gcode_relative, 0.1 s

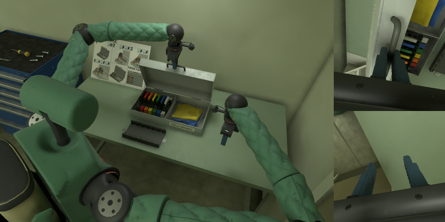R 636 -294 1033, 0 0 -100, 96 29 0, 50. L 764 150 1164, 19 9 -98, -89 -42 -21, 10. Base. Camera -61 -563 1835, 54 50 -68, 70 -71 3

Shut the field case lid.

T2 G91 G1 X-11.3 Y-5.4 Z-5.3 A0.6 B-1.0 C0.0 S8.0
